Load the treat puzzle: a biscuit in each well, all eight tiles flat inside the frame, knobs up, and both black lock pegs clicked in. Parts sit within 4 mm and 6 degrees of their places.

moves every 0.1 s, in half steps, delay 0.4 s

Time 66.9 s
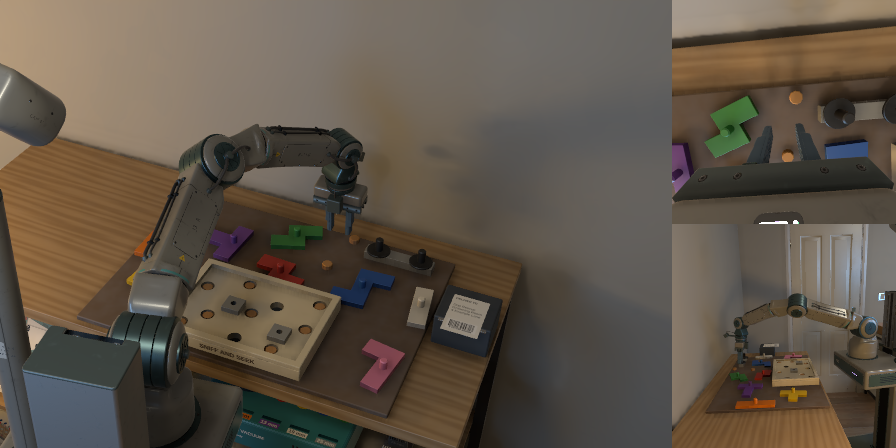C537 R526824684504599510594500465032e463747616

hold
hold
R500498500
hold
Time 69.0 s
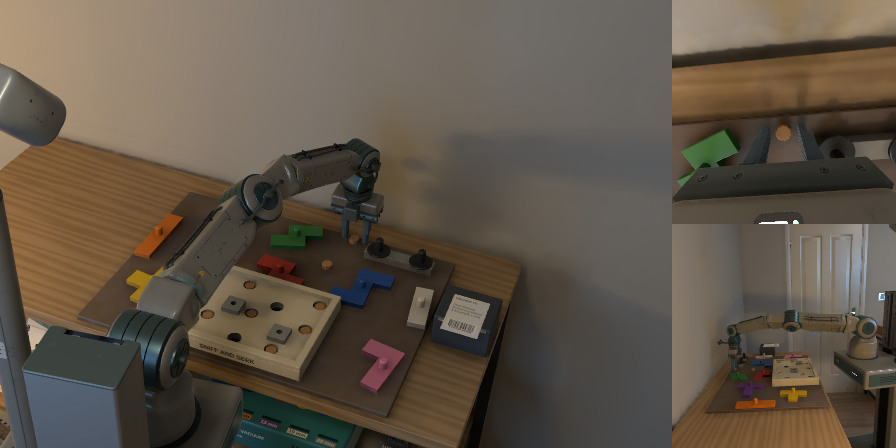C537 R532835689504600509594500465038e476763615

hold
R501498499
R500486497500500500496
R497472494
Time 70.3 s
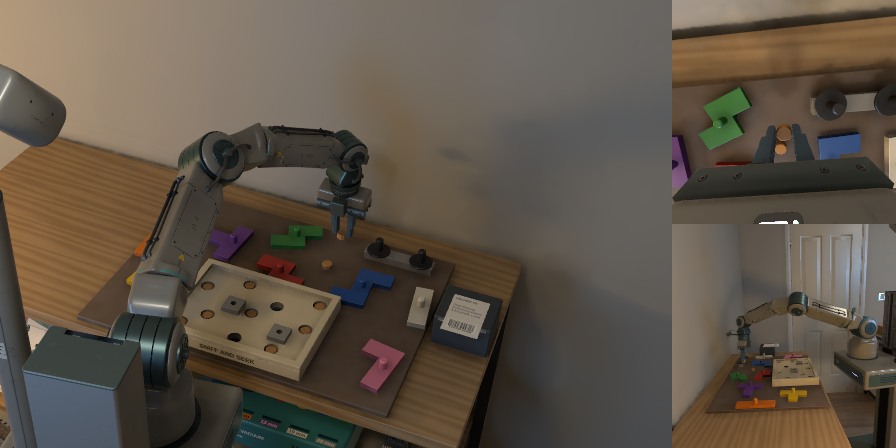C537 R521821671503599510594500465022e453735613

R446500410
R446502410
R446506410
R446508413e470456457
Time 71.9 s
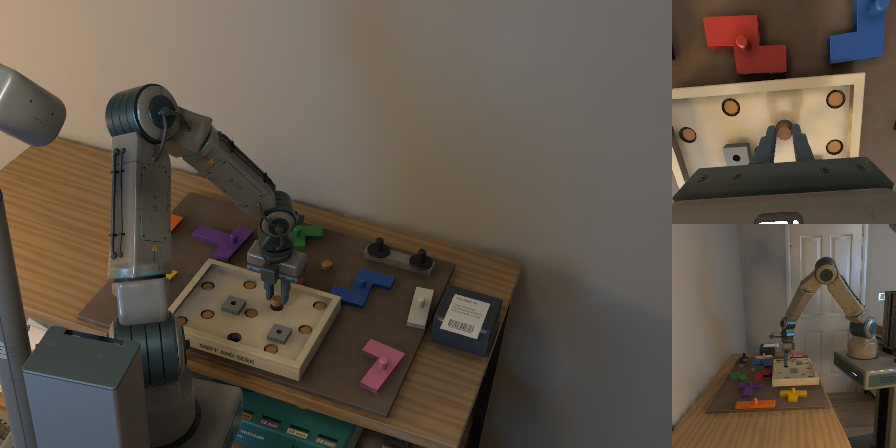C537 R490826621503600510594500466022e433704591

R501504499
R501506499
R500510500
R500512500
R500512500
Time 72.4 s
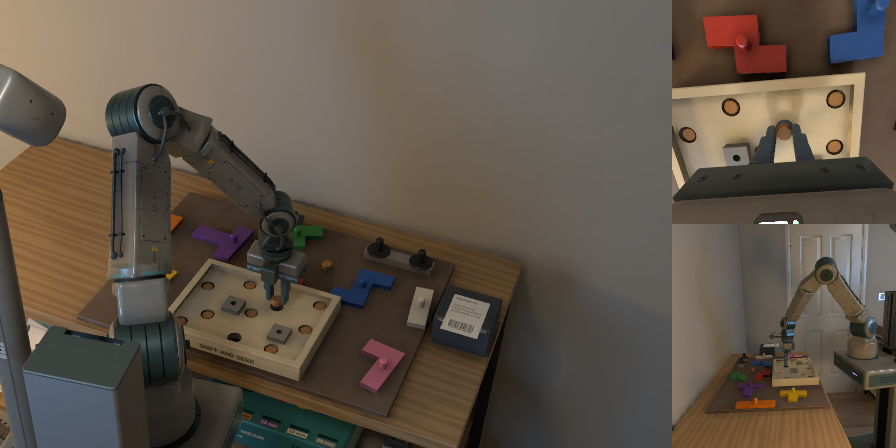C537 R490826621503600509594500466022e433704591

R501510499
hold
hold
hold
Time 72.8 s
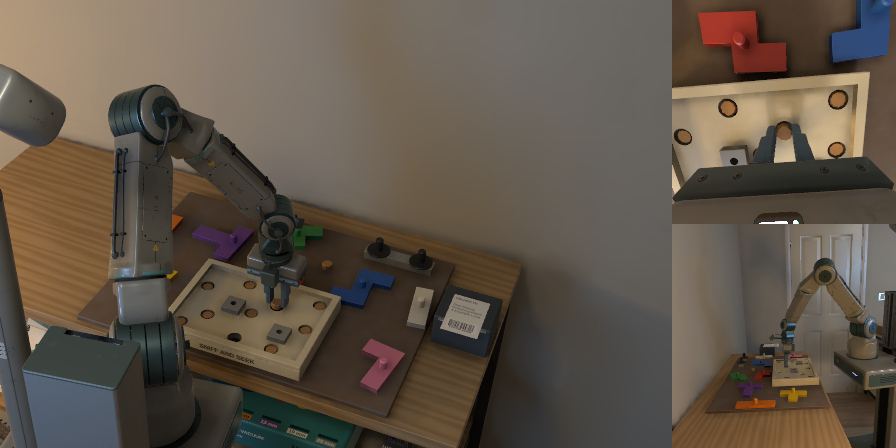C537 R490828621503600509594500466022e434705593

R499500501500500500510
hold
R500500500
hold
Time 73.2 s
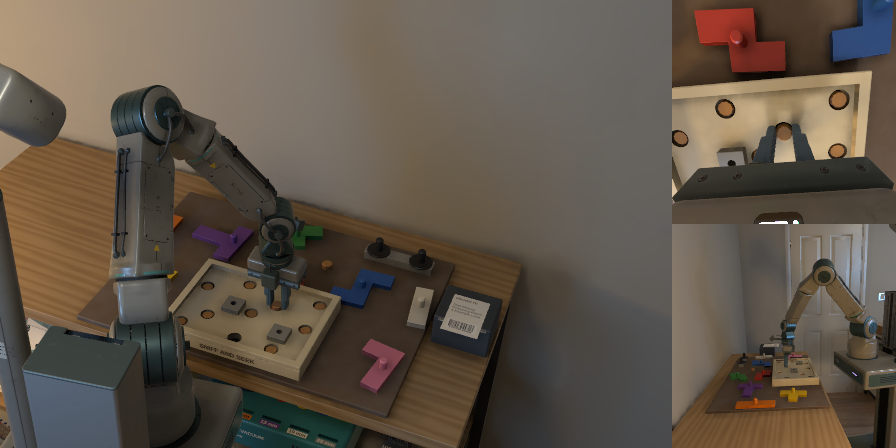C537 R490829621503600509594500466022e434705593

R501494501
R503482503
R512474519
R528474545497500500500e492520521
R541482571496500501500e500542541
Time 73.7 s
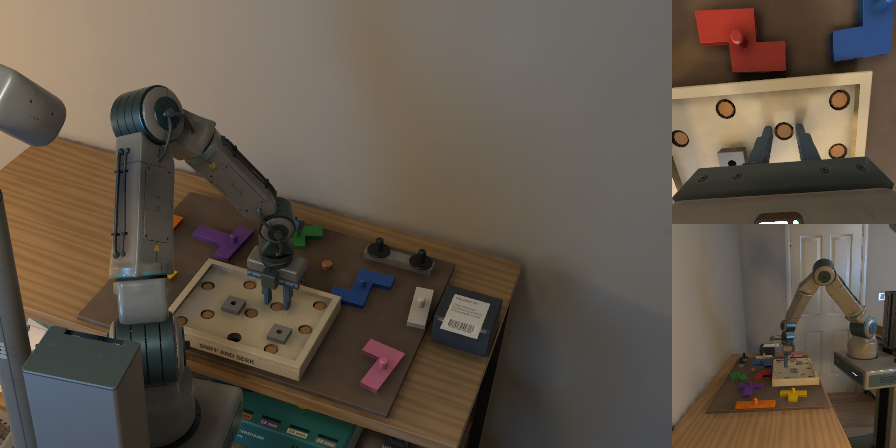C537 R490829621503600509594500466032e434705593

R549490585494500503500
R554494587494500503500
R555498588496500501500
R552504588496502501500
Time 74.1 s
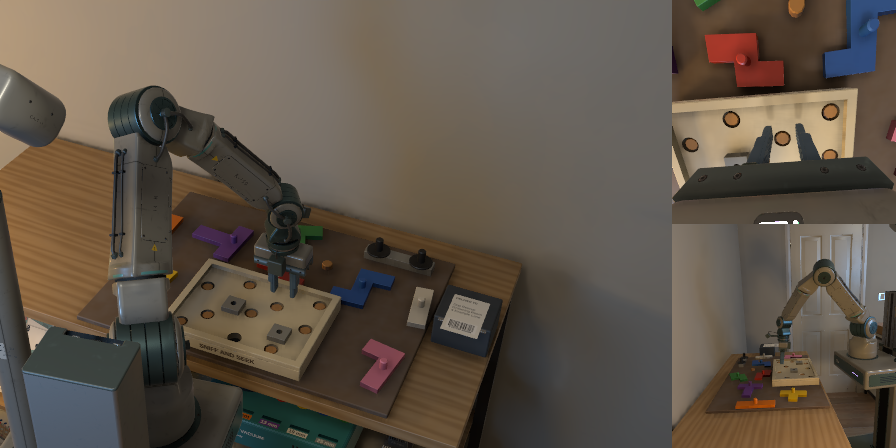C537 R495824630503600508594500466032e433709596

R552508585496502501500e542572545
R547512577496500501500e543570540
R537516564e541558530
R525518542500500500500e533542518
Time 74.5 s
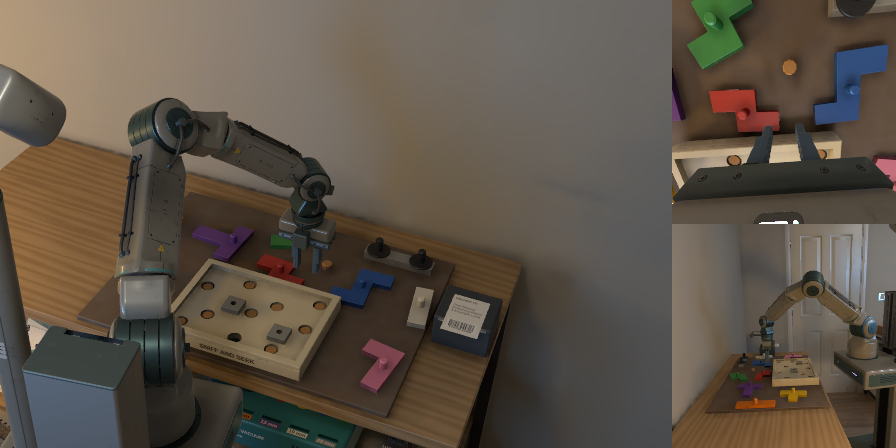C537 R507823649501600503594500465032e441721607

R513518520e518526511
R505512509
hold
R500502500
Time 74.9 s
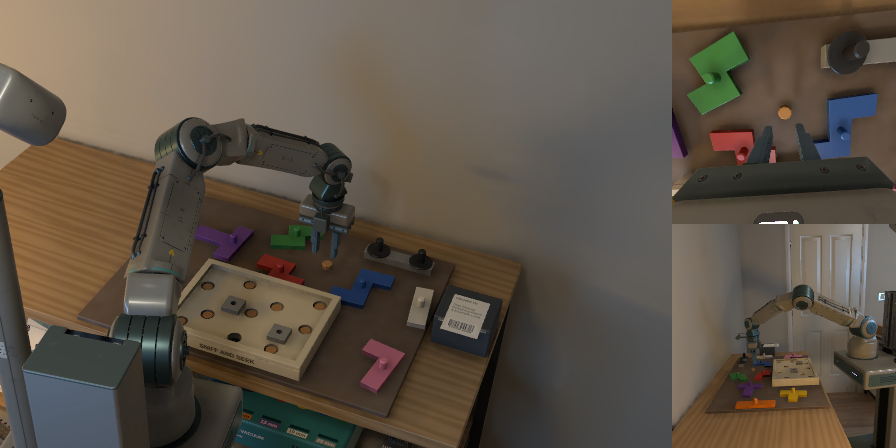C537 R515826662501600500594499465032e449734614

hold
hold
hold
hold
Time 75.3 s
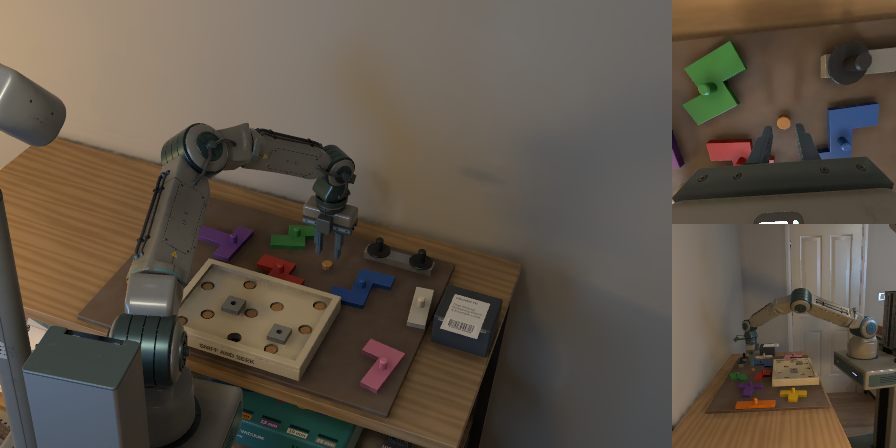C537 R516828663501600500594499465032e450736614

R500510500500500500506
R500520500
R500528500
R500526500
R500522500
R500514500
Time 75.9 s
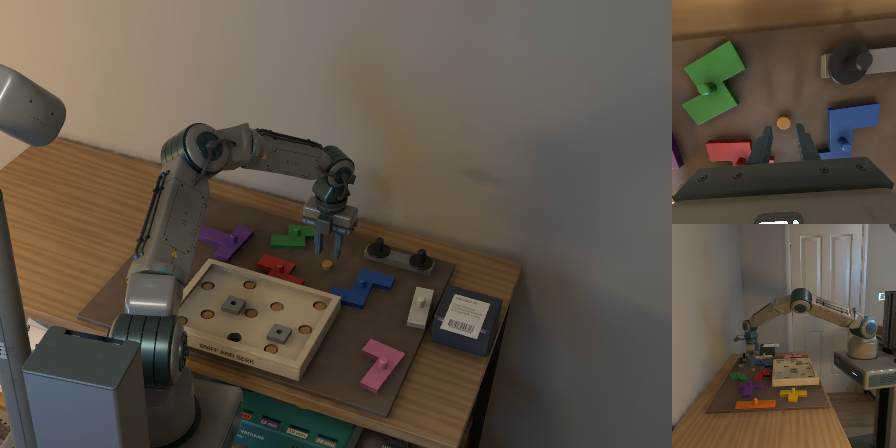C537 R516829663501600501594499465038e450737615

hold
hold
R501500499
hold
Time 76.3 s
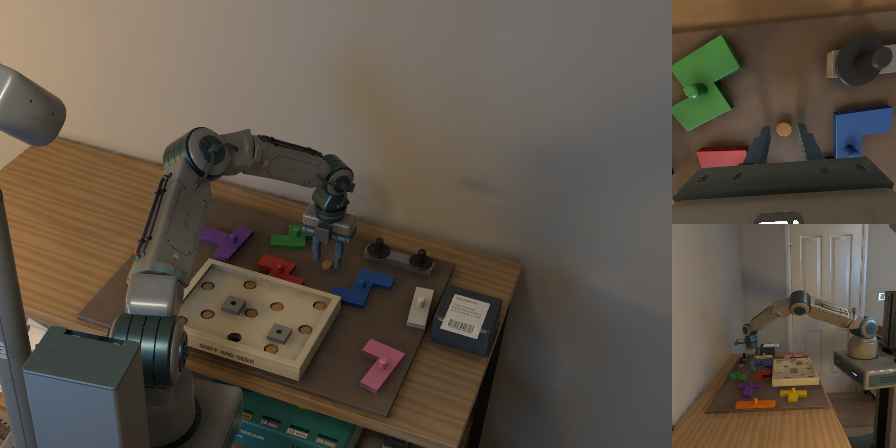C537 R516834664501600501594499465038e451739615

R500500500500500500481
hold
hold
hold
R500498500
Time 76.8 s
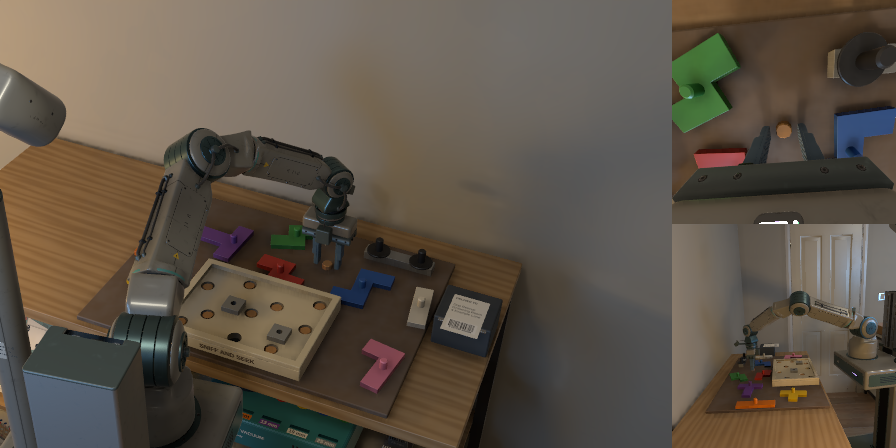C537 R516835663501600501594499465038e451739616

R500486500500500500496
R497472494
R485456475
R469448455e460442477
R456450435e446432468
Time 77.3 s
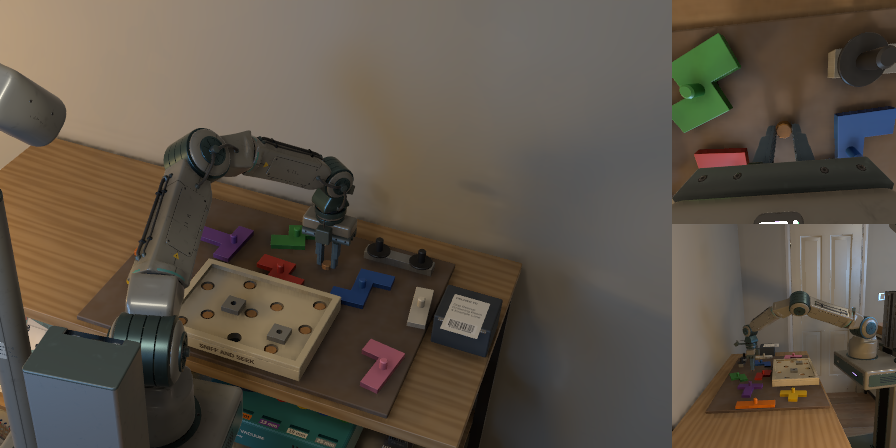C537 R516834664501600501594499465022e451739615

R446462422e445430461
R442474415e448432456
R441484413e451438453
R441492410e456444453
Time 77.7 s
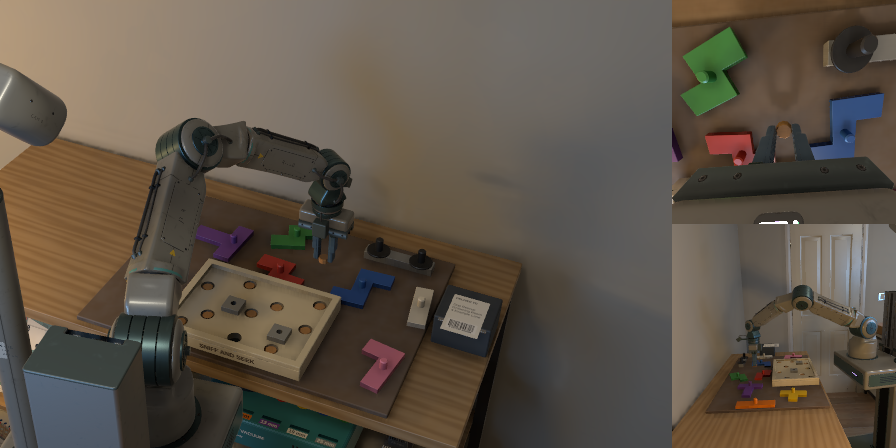C537 R511825657501600501594500465022e443727610

R441496410e461448452
R441498410e464450449
R442500412e469452447
R441502413e474454445
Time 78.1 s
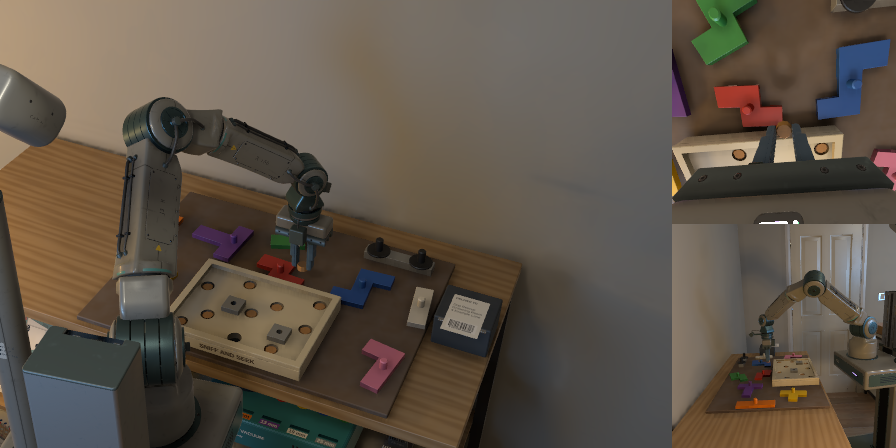C537 R499820639501600501594500465022e433713600

R442504412e478458444
R444508413e482462446
R446512419
R453514432
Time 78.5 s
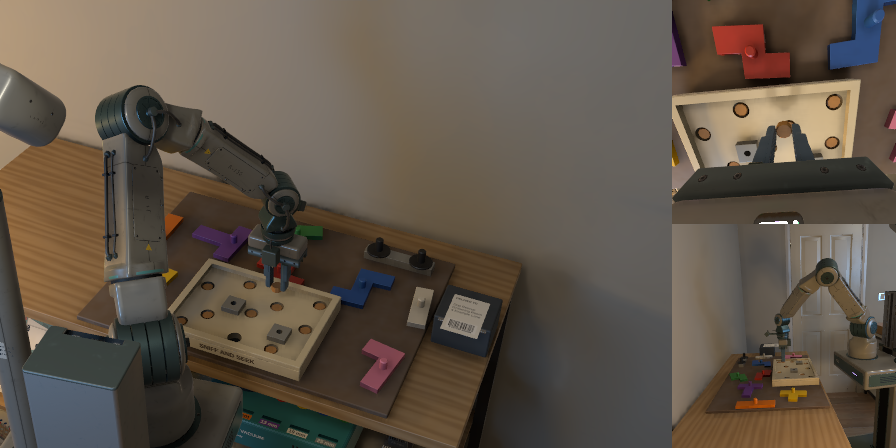C537 R486820620501600501594500465022e426702588

R464516446
R478518468
R491518484
hold
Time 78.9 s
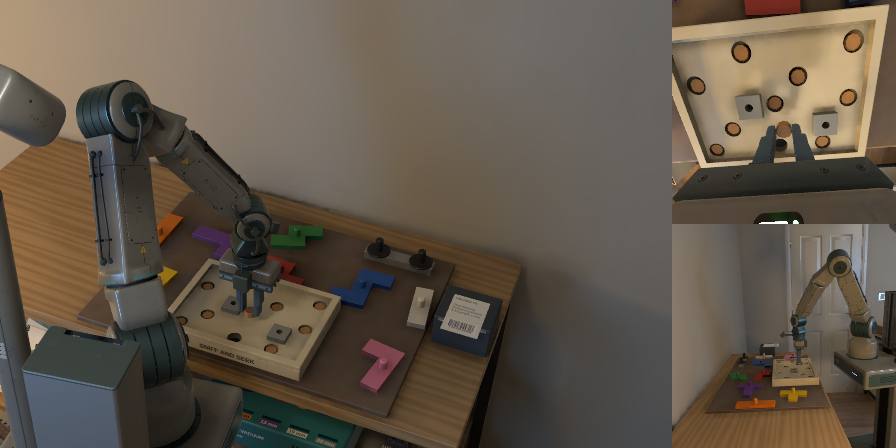C537 R474822602500600501594500465022e424694577

R499502499
hold
hold
hold
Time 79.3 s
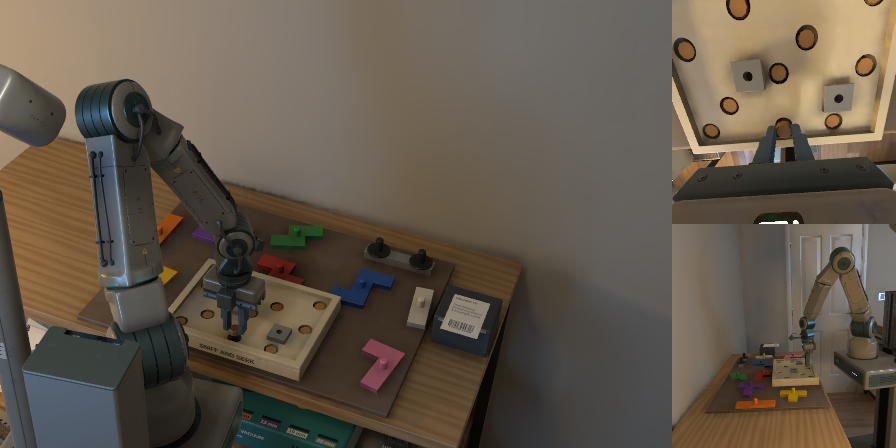C537 R470826596500600501594500465022e425694577

hold
R501504499
R501508499
R500512500
R500514500
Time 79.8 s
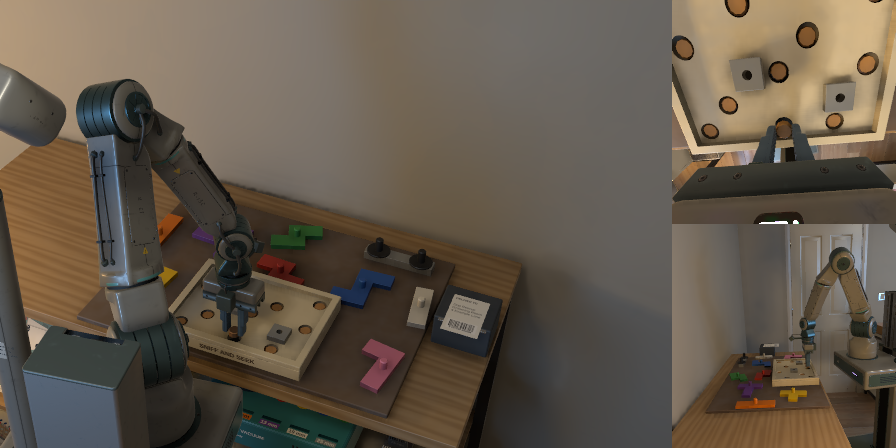C537 R470826596500600501594500465022e425694577

R500514500
R500510500
hold
R500502500
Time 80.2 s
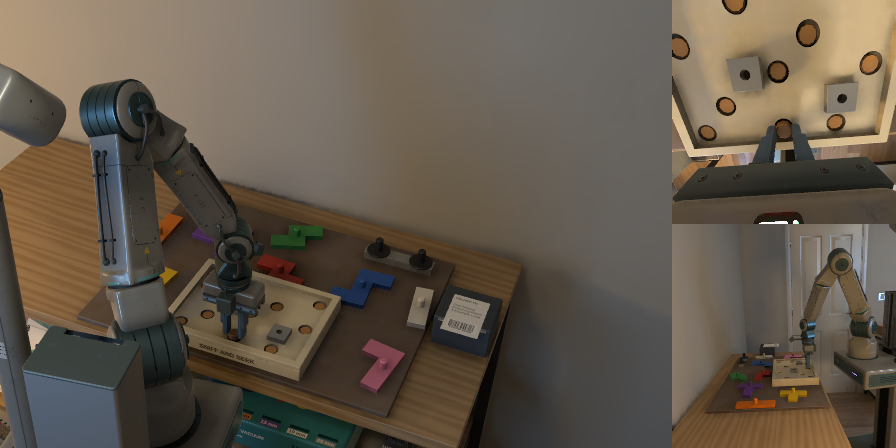C537 R470828596500600501594500465022e426695579

hold
hold
R500498500500500500510
hold
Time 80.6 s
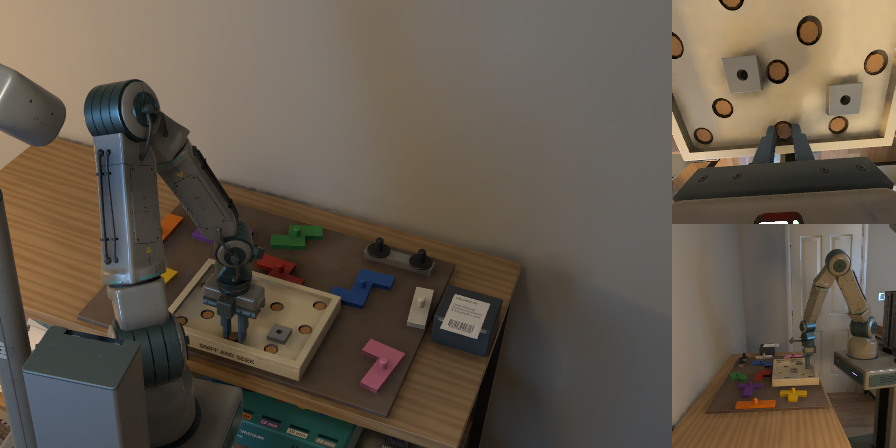C537 R470830596500600501594500465022e427696580

R500500500
hold
R500498500
R500488503
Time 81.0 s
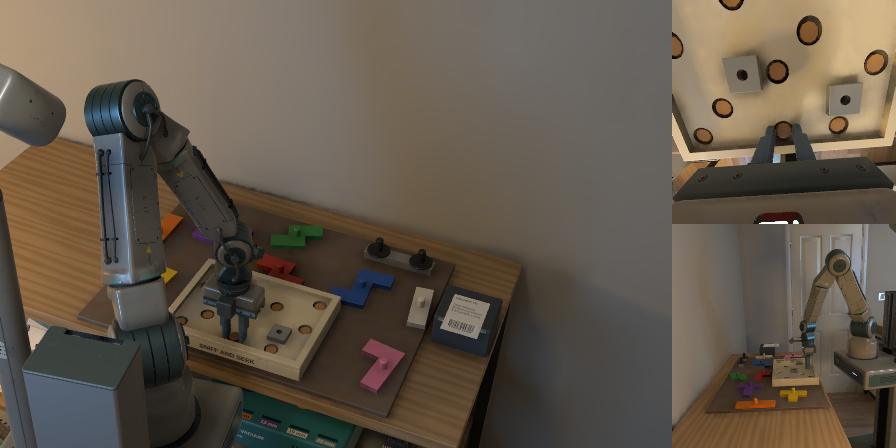C537 R470830596500600501594500465032e427696580

R503476509e479494487
R512470536500498500500
R519472567
R525478589
R531486597
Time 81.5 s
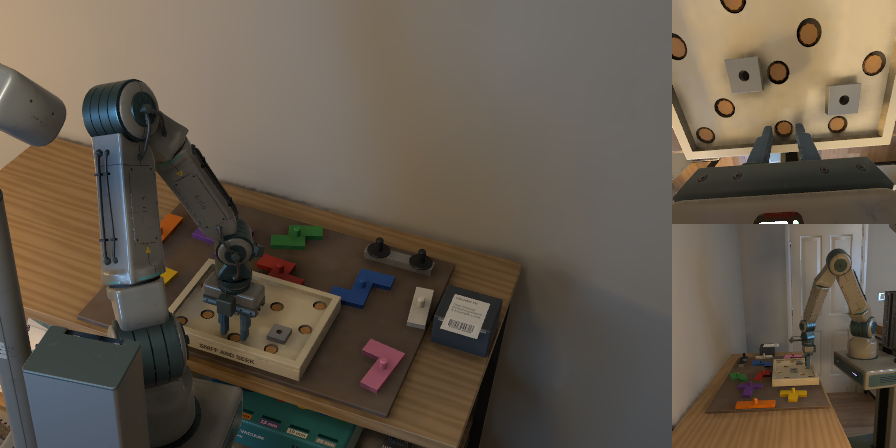C537 R470827597500600501594500465032e425695578

R531492600500498500500e495544554
R530494603e497548555
R529496601500498500500e507548554
R531500600e515548551
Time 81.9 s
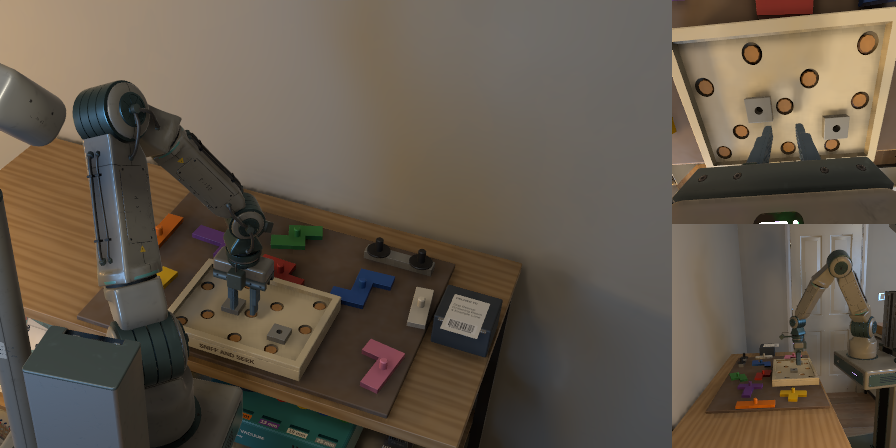C537 R475822614500600501594500466032e422700584

R532502602e518552552
R532500602503498500500e522554550
R531500600
R531500600
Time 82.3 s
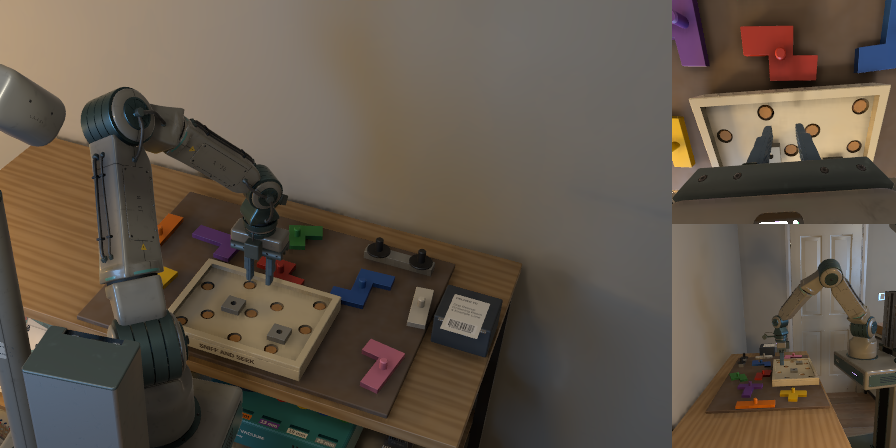C537 R482821636500600500594499467032e423710596

R530502603
R530504603501498501500
R531506600e550572541
R531508594
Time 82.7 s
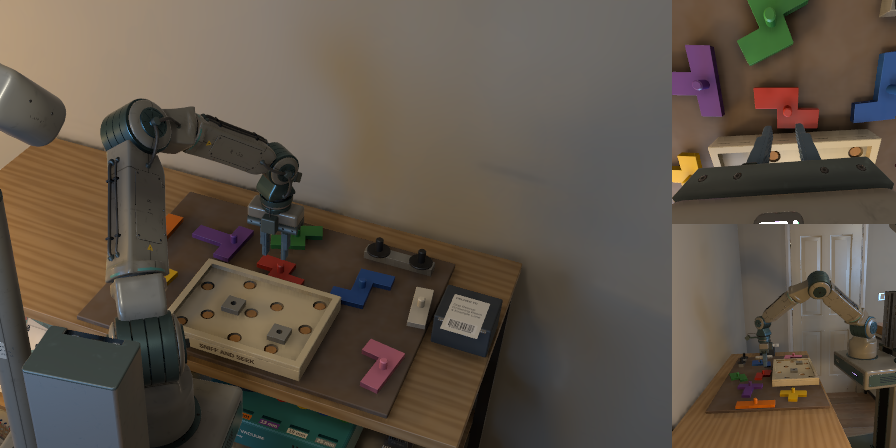C537 R488821657501600500595500468032e429722606

R526512580501498499500
R521514563
R511514539
R505514520
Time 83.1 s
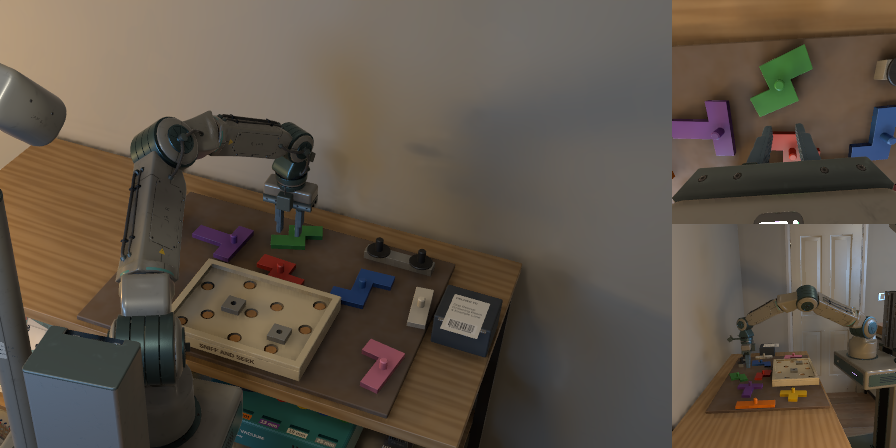C537 R495822679500600500595500469032e440737615

R501508507
hold
hold
hold
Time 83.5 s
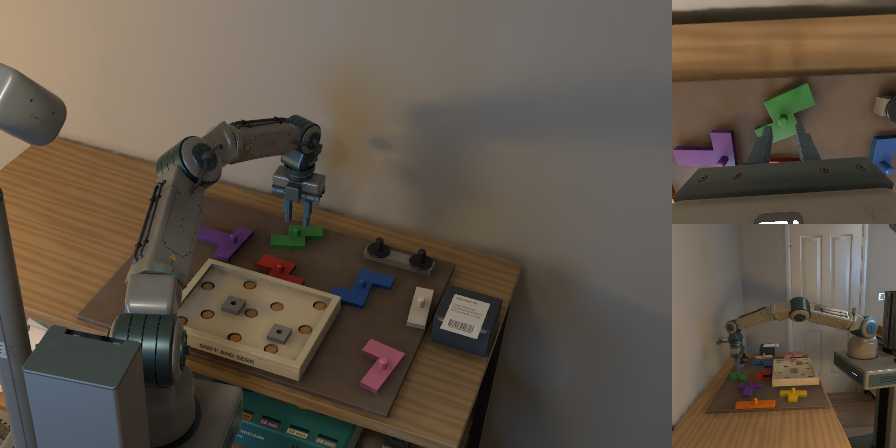C537 R498825688501600500595499470032e447747618

hold
R500512500
R501522501
R501528501
R500528500
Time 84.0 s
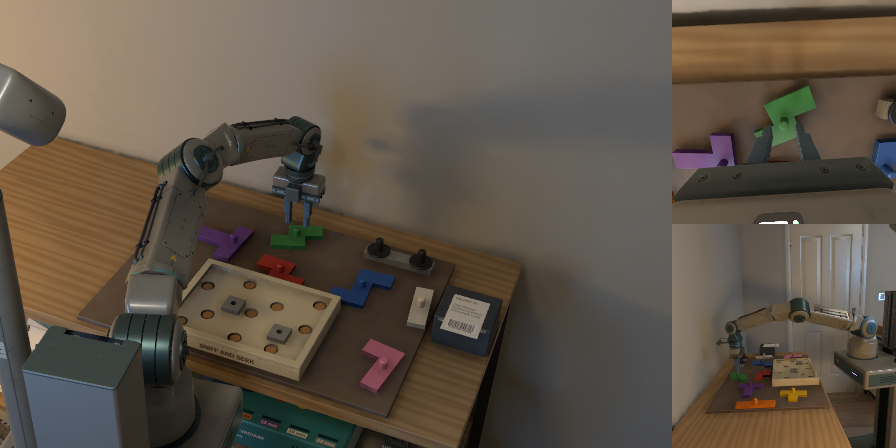C537 R498826688501600500595499470032e447747618

R500522497
R500514500
R500506500
hold
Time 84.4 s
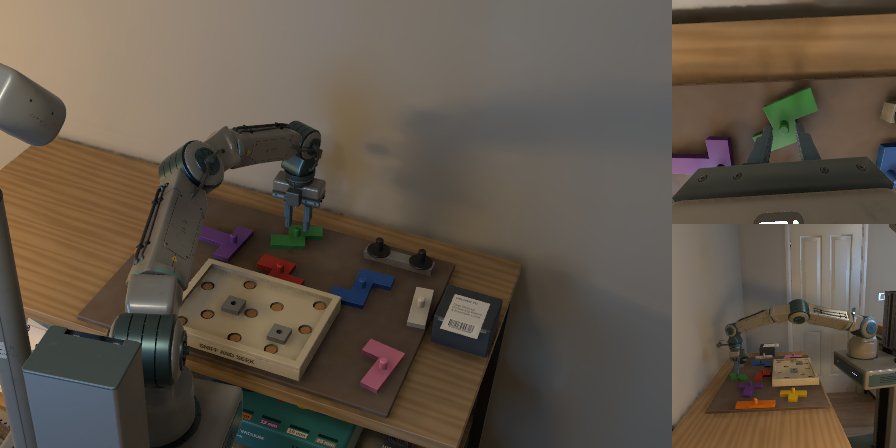C537 R498830689501600500595499470032e448750619

R500500500
hold
hold
hold
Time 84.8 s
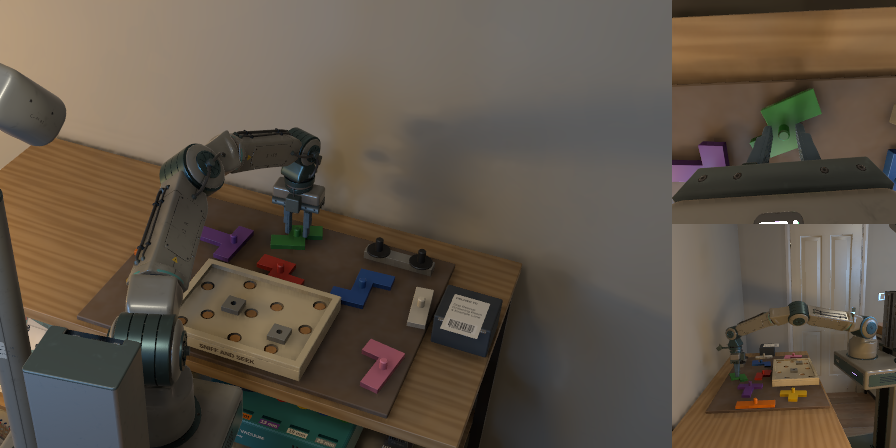C537 R498833688501600500595499470032e448751619

R500500500500500500476
hold
hold
hold
R501492499
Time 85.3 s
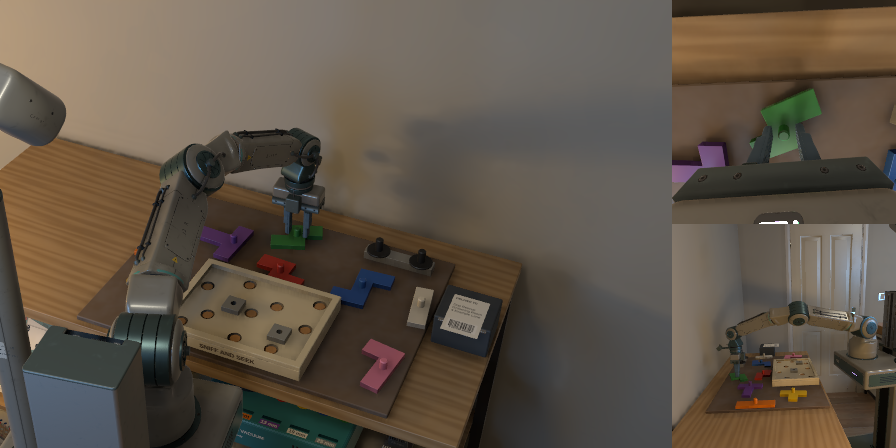C537 R498833688501600500595499470015e448751619

R500480497
R498462483500502500500e482470492
R493448460500506500500e464444485
R488444435500508500500e451422474
R485452413500510500500e446414466
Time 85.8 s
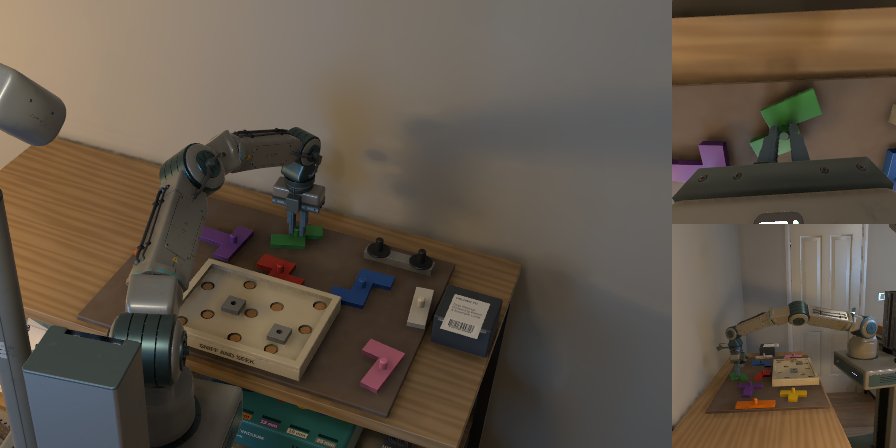C537 R498831688501600500595499470014e448749619

R484468400499512501500e448422461
R485478396497514500500
R484486395497514500500
R482492393499514499500
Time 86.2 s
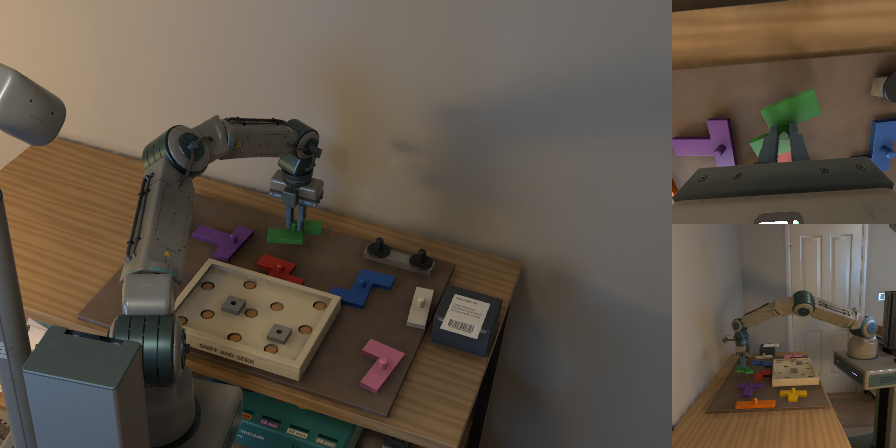C537 R496821675500600501593500464014e438734614

R482498393499514499500e467448459
R484500395497514500500e472454461
R484500395499512501500e480454458
R485500393499512501500e484454457
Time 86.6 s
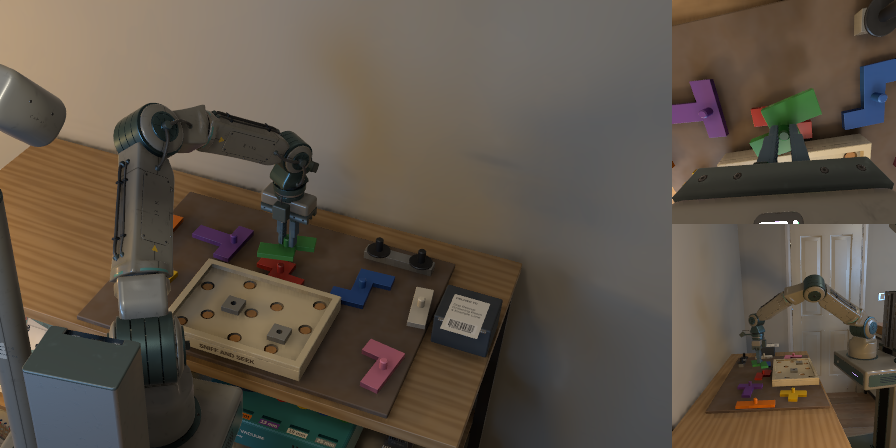C537 R492817653500600501589500455014e429719604

R484504395499514499500e487458457
R485506399499514499500e491462459
R486508409499512501500e497468465
R488508423499510501500
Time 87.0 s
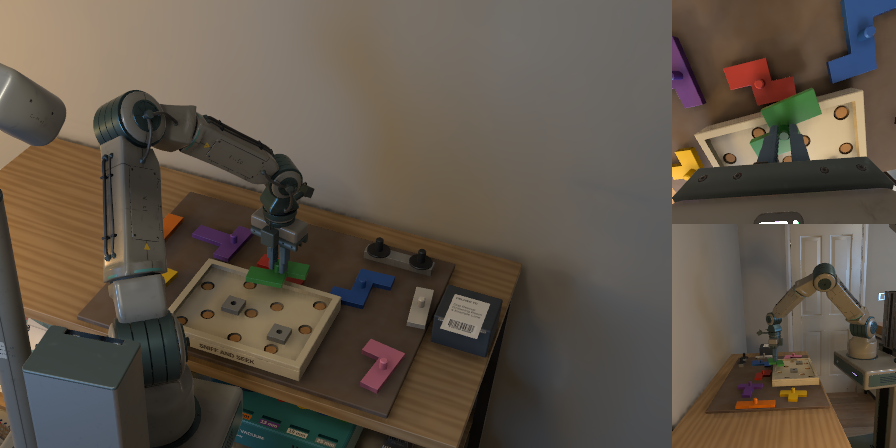C537 R488818630500600501585501447014e425709595

R491510446499506499500
R495512469499504499500
R499510487
hold
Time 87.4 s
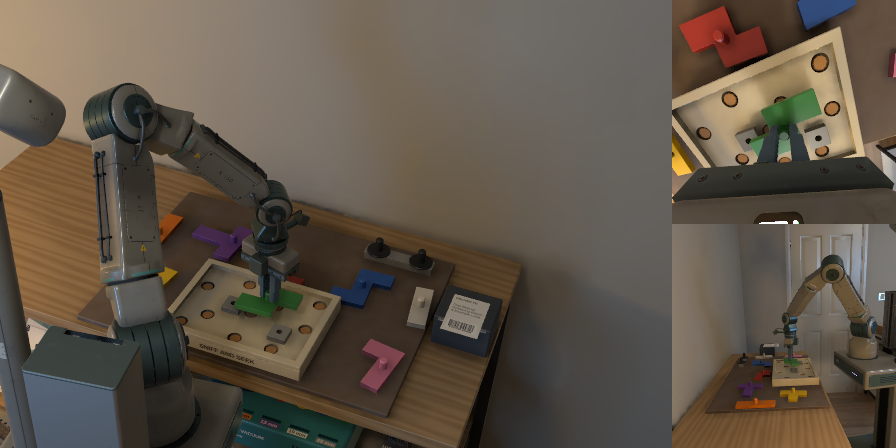C537 R485819611500600501579501439014e424702587

hold
R500500500
hold
hold
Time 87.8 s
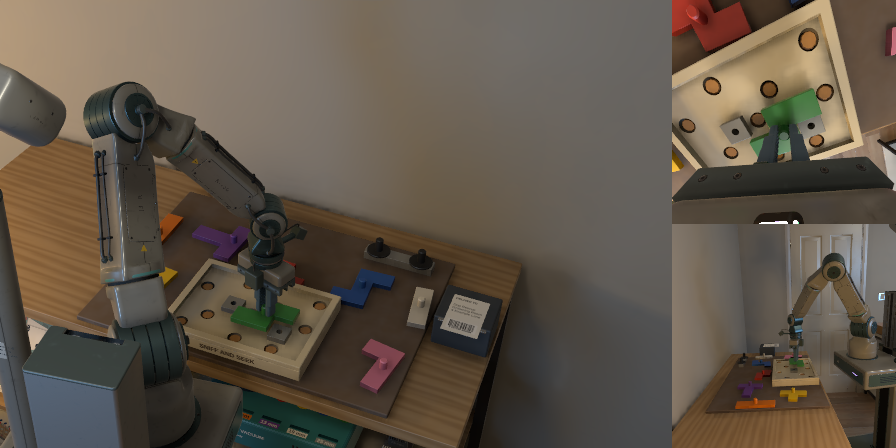C537 R484821607500600500578500438014e425701587

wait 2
R500500500
R500502500
R500506500
R500508500500502500500
R500512500
R500514500
R501514499
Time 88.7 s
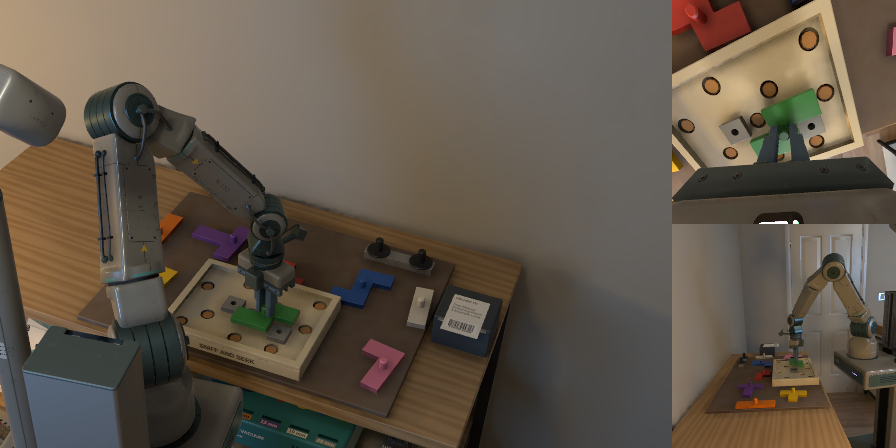C537 R484822607500600500578500438014e425701587

R500512500
hold
R500502500
hold
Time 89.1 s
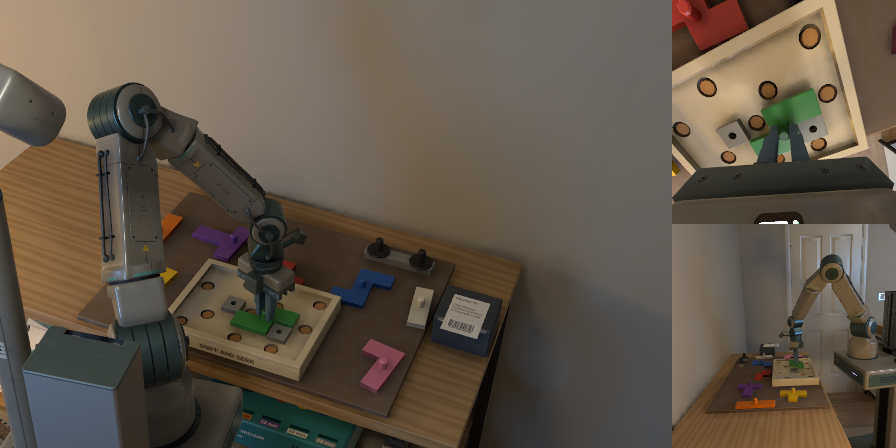C537 R484825607500600500578500437014e426703589

hold
R500500500500500500518
hold
hold
hold
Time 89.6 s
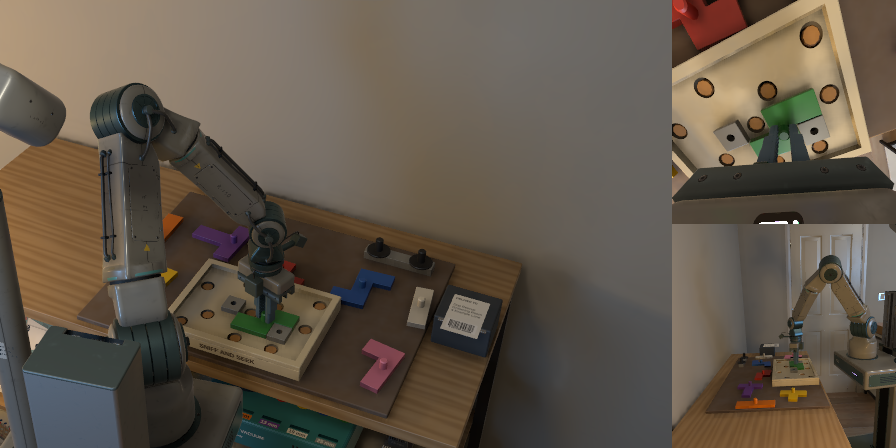C537 R484826607500600500578500437014e427703589

R500498500
R500488500
R503474497
R520456492500496500500e496482479
R540446487500492500500e508480476
R566456477500488500500e536484486
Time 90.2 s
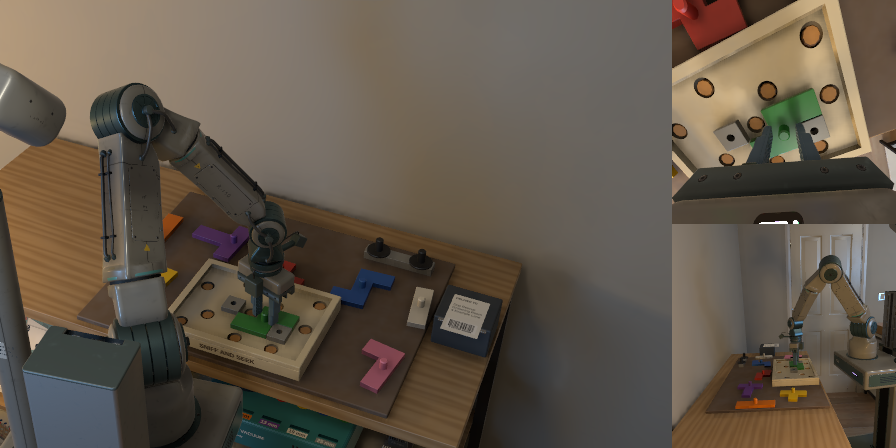C537 R484826607500600500578500437032e426702589

R585472467500486500500e559492499
R596488465500484500500e570502511
R597496467500482500500e577508515
R597500464500482500500e580514515
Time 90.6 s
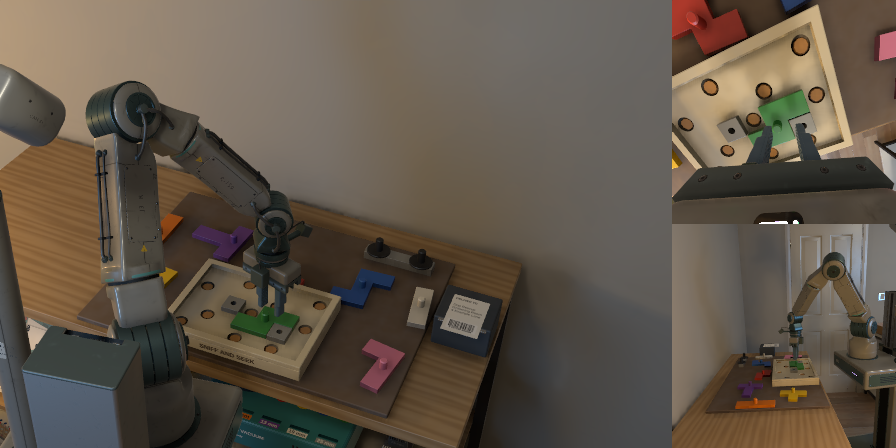C537 R490816605500600501580500440032e429698584

R599504462500482500500
R597508464500484500500
R596514465500484500500
R592524466501484499500e582532511
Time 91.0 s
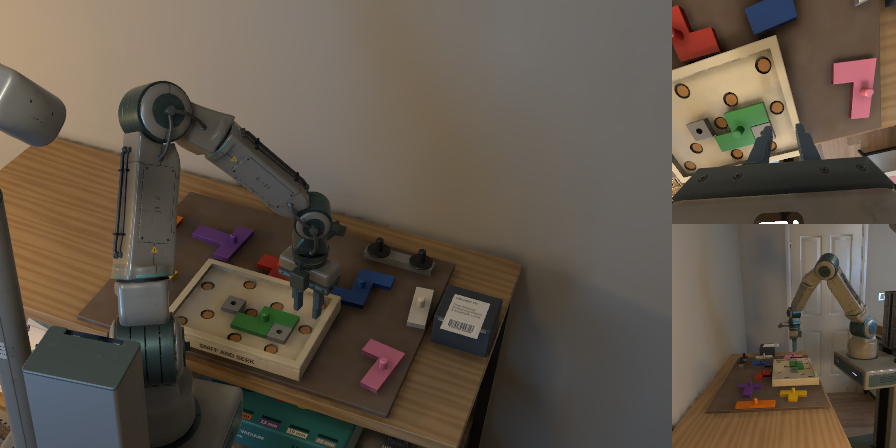C537 R511813597500600501587500451032e445700587

R584532470501486499500
R564538478500488500500
R544538483500492500500
R522532491500496497500
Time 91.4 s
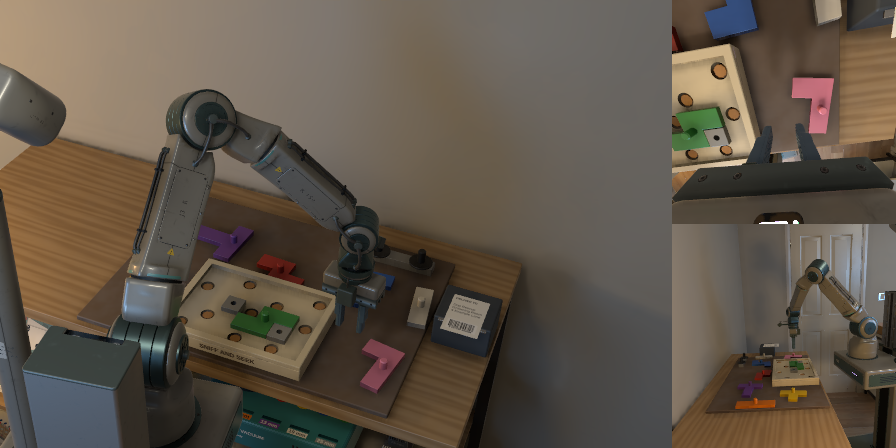C537 R532816589500600500593501462032e464705589

R506522497
R500512500
R500504500500500500500
hold
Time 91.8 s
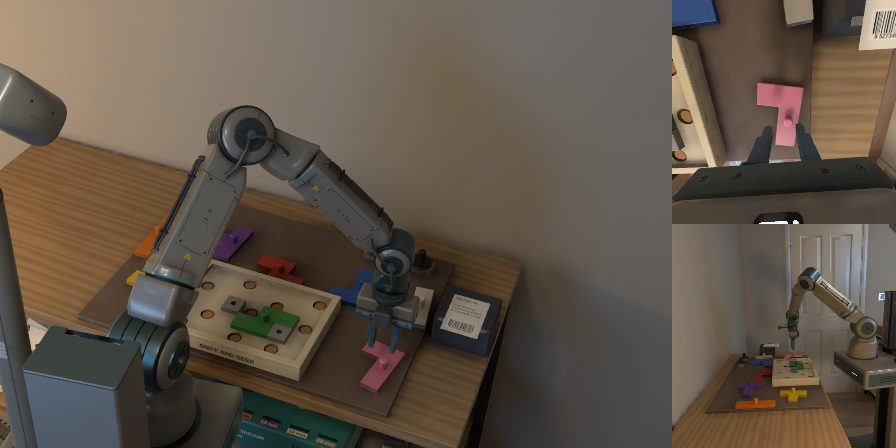C537 R544824584499600500595501469032e476711590

hold
R501500499
R501500499
hold
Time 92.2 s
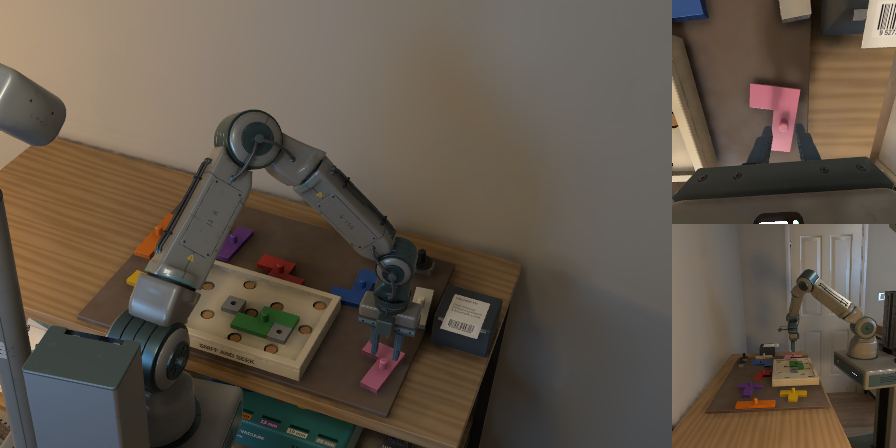C537 R544826584500600501595500470032e476712591

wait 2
R497510500
R497522500
R499528499
R499526499
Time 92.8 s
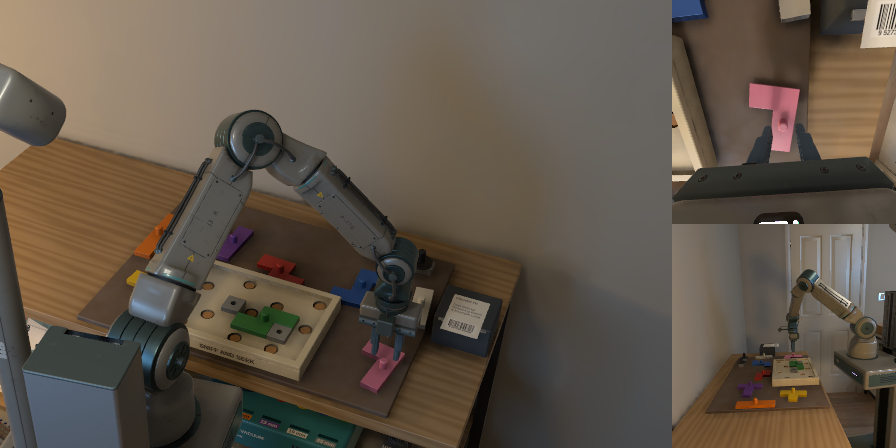C537 R545826584500600501595500470032e476712591

R497520500
R500514500
R500508500
hold
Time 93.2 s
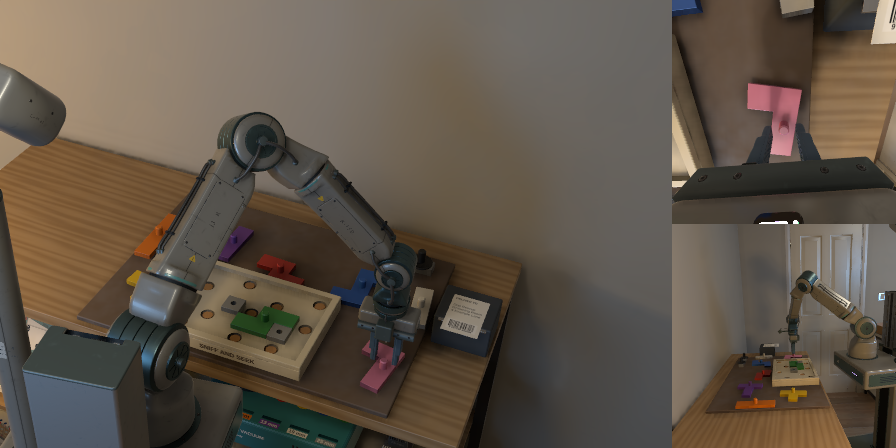C537 R544831584500600500595500470032e478714591

R500500500
hold
hold
hold
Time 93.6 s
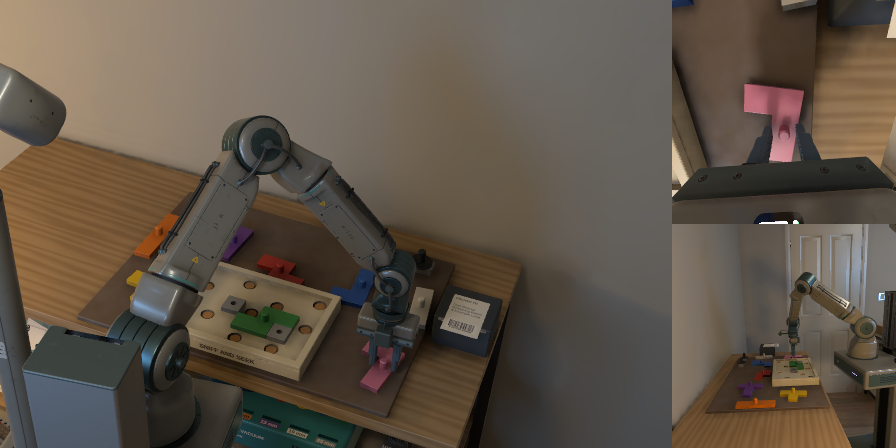C537 R544833584500600500595500470032e479715592

R500500500500500500475
hold
hold
hold
R500494500
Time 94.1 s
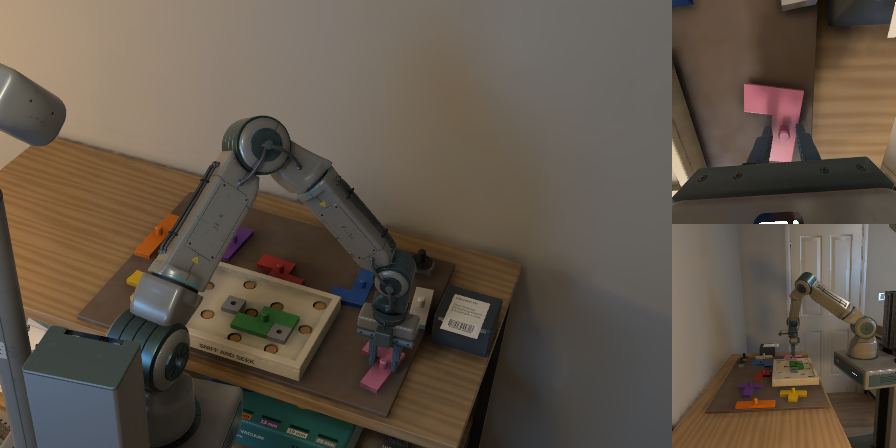C537 R544833584500600500595500470015e479715592

R499482501
R487466501500510500500e472482499
R469448502500524500500e450472500
R445442505500540500500e428462499
R419450507500556500500e411462498
